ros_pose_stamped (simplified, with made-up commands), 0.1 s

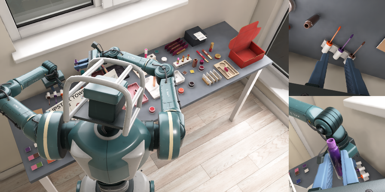R 520 213 335, -10 95 -29, 99 11 0, 15. L 530 364 139, 18 8 -98, -57 82 -3, 29. Base. Camera -455 -97 1366, 60 -3 -80, -1 -100 2
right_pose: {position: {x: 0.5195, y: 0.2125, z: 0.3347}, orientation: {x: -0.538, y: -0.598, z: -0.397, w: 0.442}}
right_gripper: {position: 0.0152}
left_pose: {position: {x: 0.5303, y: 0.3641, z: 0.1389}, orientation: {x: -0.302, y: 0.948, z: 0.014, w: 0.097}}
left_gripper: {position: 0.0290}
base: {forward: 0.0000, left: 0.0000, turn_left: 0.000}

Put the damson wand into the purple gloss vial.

right_pose: {position: {x: 0.5196, y: 0.2126, z: 0.3347}, orientation: {x: -0.538, y: -0.597, z: -0.397, w: 0.442}}
right_gripper: {position: 0.0000}
left_pose: {position: {x: 0.5484, y: 0.3886, z: 0.0999}, orientation: {x: -0.208, y: 0.973, z: 0.014, w: 0.098}}
base: {forward: 0.0001, left: -0.0001, turn_left: 0.000}
